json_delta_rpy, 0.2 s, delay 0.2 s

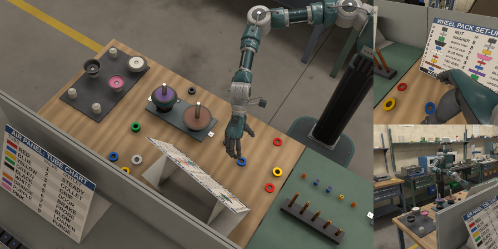R 642 -244 982, -1 48 -88, 100 1 0, 96, tips 16 -13 123, 21 106 124, 4 107 125, -13 108 121, -28 104 102. Base. Camera 1498 -11 2506, -45 -27 -85, -56 83 4

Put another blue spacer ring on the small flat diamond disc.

{"arm": {"position": {"x": -0.3, "y": 0.3, "z": -33.7}}}
